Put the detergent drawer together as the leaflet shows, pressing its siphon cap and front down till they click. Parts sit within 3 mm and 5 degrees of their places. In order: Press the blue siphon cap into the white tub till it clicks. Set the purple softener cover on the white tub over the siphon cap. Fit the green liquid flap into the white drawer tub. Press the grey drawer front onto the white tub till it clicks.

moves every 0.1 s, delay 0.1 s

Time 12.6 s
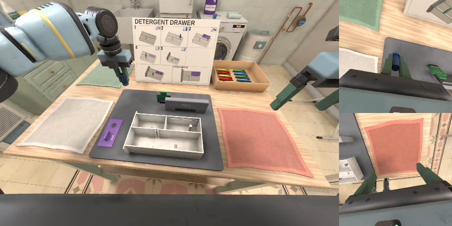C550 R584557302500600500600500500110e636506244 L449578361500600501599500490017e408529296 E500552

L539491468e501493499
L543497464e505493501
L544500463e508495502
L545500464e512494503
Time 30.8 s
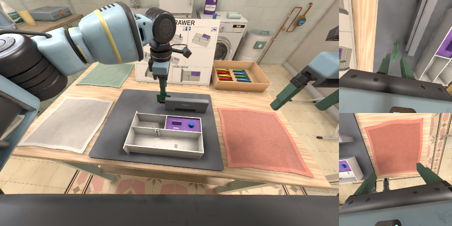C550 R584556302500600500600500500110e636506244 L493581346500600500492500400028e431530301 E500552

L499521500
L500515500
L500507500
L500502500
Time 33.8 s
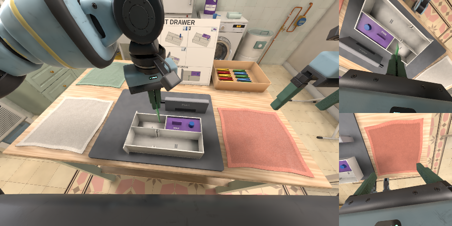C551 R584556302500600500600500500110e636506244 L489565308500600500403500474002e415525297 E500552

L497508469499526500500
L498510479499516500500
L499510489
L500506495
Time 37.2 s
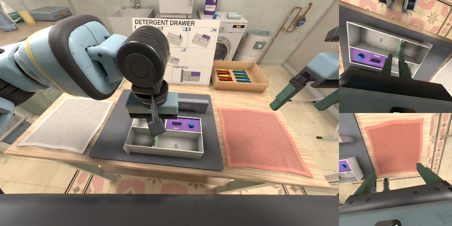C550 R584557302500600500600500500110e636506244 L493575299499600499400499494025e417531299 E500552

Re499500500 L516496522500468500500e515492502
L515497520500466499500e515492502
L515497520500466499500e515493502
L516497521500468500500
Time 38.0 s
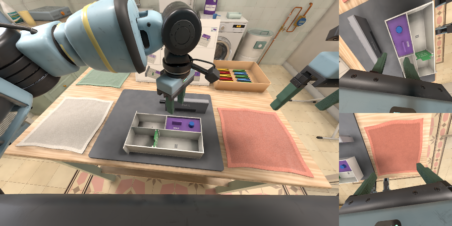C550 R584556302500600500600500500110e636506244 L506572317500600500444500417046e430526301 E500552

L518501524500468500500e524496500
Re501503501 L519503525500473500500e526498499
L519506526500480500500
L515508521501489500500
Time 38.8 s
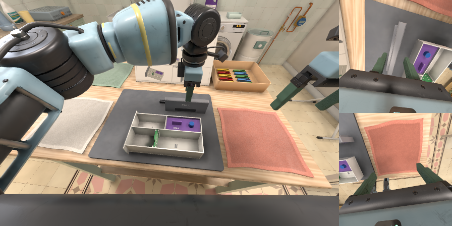C550 R584556302500600500600500500110e636507244 L517575333500600500491500400046e448526300 E500552

hold
hold
L499507501
L499515502
L500519502
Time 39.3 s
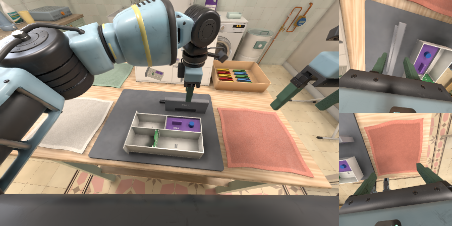C550 R584556302500600500600500500110e636507244 L517577334500600500491500400046e448528301 E500552

L500517501
L500511500
hold
hold
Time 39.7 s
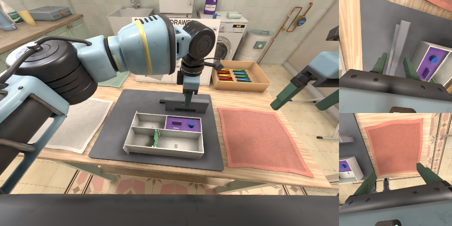C550 R584556302500600500600500500110e636507244 L517583334500600500490500400046e448531301 E500552

L500500500499500500460
L500500500499500500460
L500500500500501500460
hold
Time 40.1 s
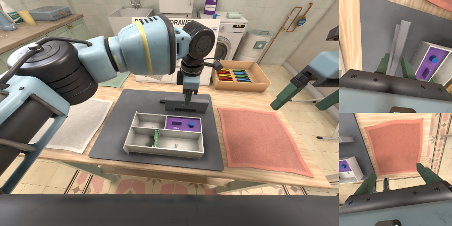C550 R584556302500600500600500500110e636507244 L517583334500600500490500400020e448531301 E500552

L500500500
hold
hold
hold
L500494500
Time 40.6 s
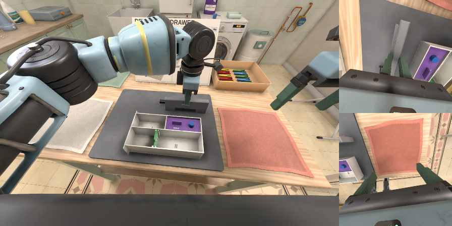C550 R584556302500600500600500500110e636507244 L517583334500600500490500401019e448531301 E500552

L500486500
L500474500e501484498
L499463499e502477496
L494458496
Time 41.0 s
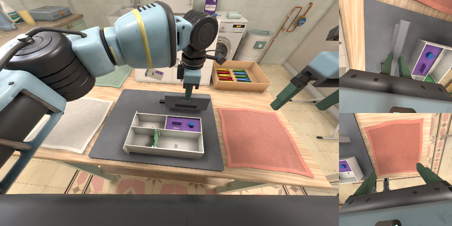C550 R584556302500600500600500500110e636507244 L517573334500600500490500401019e448525300 E500552

L488461493500502500500
L477472488500510500500
L468484484500520500500
L466493482500527500500
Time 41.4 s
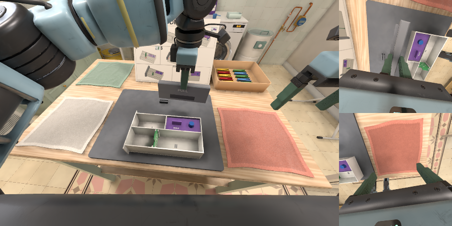C550 R584556302500600500600500500110e636507244 L510561330500600500480500402019e443520299 E500552

L467498483500531500500e464501499
L468500483500533500500e464502497
L469500483500533501500e466504496
L469501483500532501500e468505495
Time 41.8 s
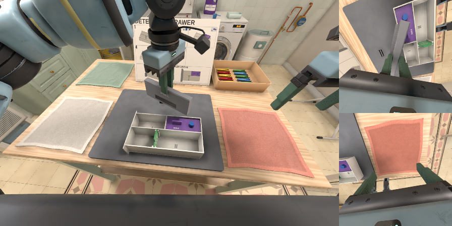C551 R584556302500600500600500500110e636507244 L494560321500600500433500426019e422521298 E500552

L469500484500532500500
L468500484500532500500
L468499483500533501500e468495488
L467501482500532501500e466493485
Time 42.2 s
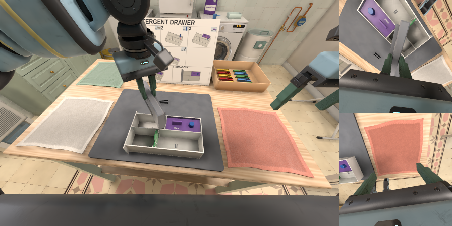C551 R584556302500600500600500500110e636507244 L481561314500600500406500466019e408522295 E500552

L465501481500530500500
L464506481500527500500
L467509483500523501500
L479511489500513501500
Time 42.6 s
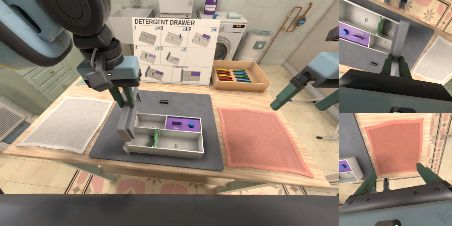C550 R585557302500600500600500500110e636507244 L466563306500600500400500506019e393525288 E500552

L490510495
L497507498
L499503500499500500500
hold
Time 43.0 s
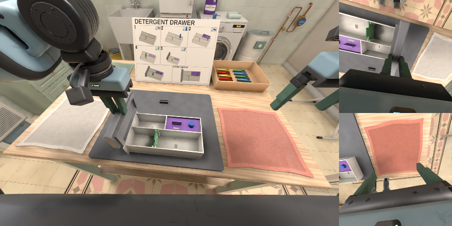C550 R584557302500600500600500500110e636507244 L463566304500600500400500509019e391528286 E500552

L500499500500500500500
hold
hold
hold
L501503497499501499500
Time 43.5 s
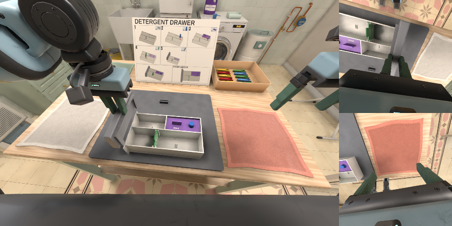C550 R584557302500600500600500500110e636507244 L463566305500600500400500509019e391528286 E500552

L501506495
L501509496499500499500
L500510498
L500512499e498502499
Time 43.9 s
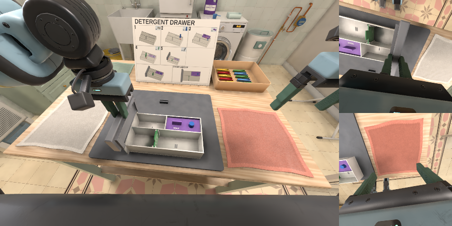C550 R584557302500600500600500500110e636507244 L463569303501600498401501510019e390530286 E500552

L500513499
L500514500
L500514500
L500509500
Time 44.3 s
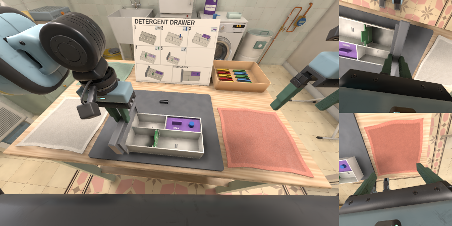C550 R584556302500600500600500500110e636507244 L463575303501600498401501510019e389532286 E500552

hold
hold
hold
L500504500
L500510501
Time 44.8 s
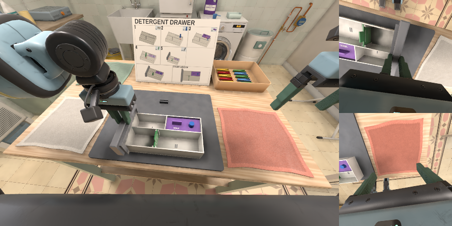C550 R584556302500600500600500500110e636507244 L464577303501600498401501510019e389533286 E500552

L500515500
L500517500
L500516500
L500514500
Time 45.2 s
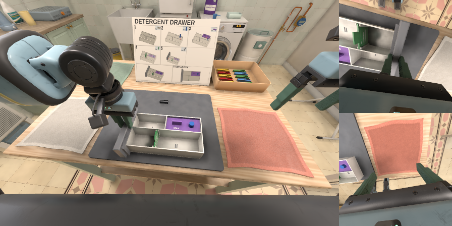C550 R584556302500600500600500500110e636507244 L463583303501600498401501510019e389536286 E500552

L500515500
L500518500
L500519500
L500517500
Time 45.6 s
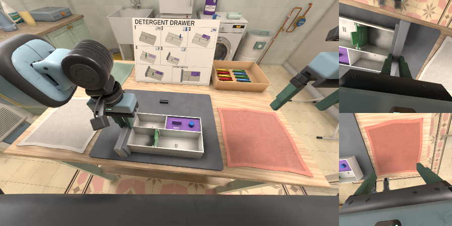C550 R584557302500600500600500500110e636507245 L463583303502600499401502510019e388537286 E500552

L500511500
L500504500
L500498500
L500494500
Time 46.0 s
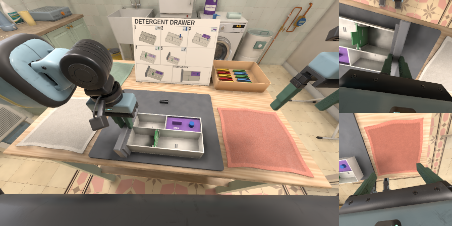C550 R584556302500600500600500500110e636507244 L463583303502600499401502510019e388537286 E500552

L500492500
hold
hold
L500498500
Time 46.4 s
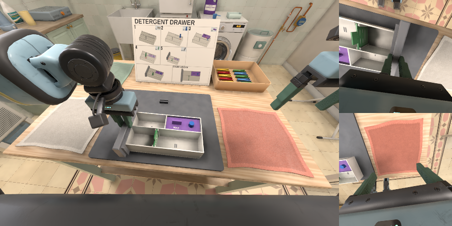C551 R584556302500600500600500500110e636507244 L463581303500600498401500510019e389536286 E500552

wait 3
L501503500
L501506500500500498515e497501498
L500505499
hold
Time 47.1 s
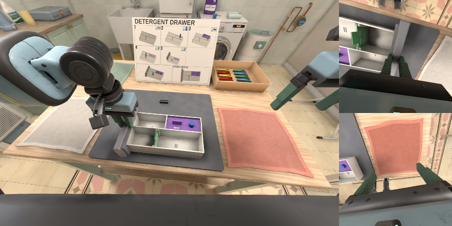C550 R584556302500600500600500500110e636507244 L464583303501600499401501510021e389536286 E500552

hold
L500500500
L500495500
L499488500
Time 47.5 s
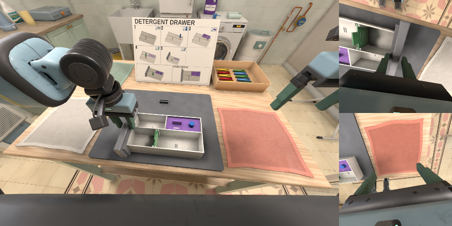C550 R584556302500600500600500500110e636507244 L463583303502600498401502510034e388536286 E500552

L494476498
L488467496500500500540
L480462494500500500540
L473462492500500500540e483483482
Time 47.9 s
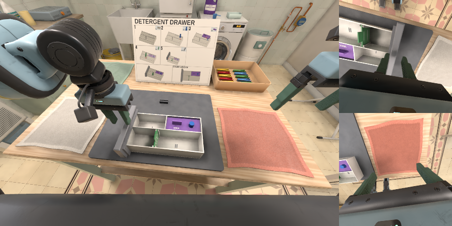C550 R584556302500600500600500500110e636507244 L460571302502600498401502510045e385530283 E500552

L472464492500500501540e481482480
L475469493500501501540
L482477495499500500529
L489486497499500500500e493491490
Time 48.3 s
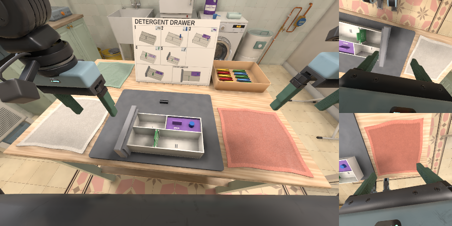C550 R585557302500600500600500500110e636507244 L450558299501600499401501510095e379525276 E500552

L495494498
hold
hold
hold
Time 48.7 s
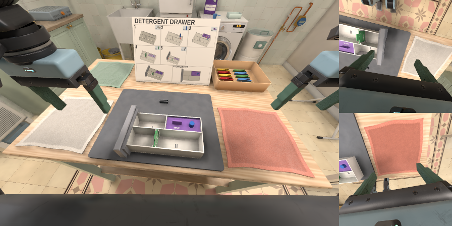C550 R584556301500600500600500500110e636507244 L447554297502600498401502510110e377522273 E500552

hold
hold
hold
hold
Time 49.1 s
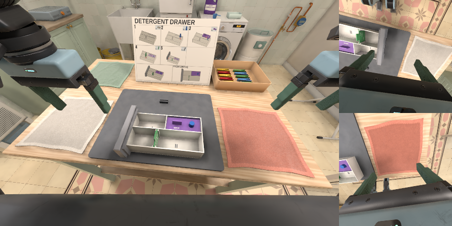C550 R584556302500600500600500500110e636507244 L447554298501600498401502510110e378522274 E500552

hold
hold
hold
hold
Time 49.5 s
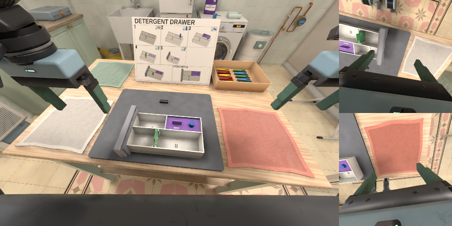C550 R584556302500600500600500500110e636507244 L447554298501600498401502510110e378522274 E500552

done
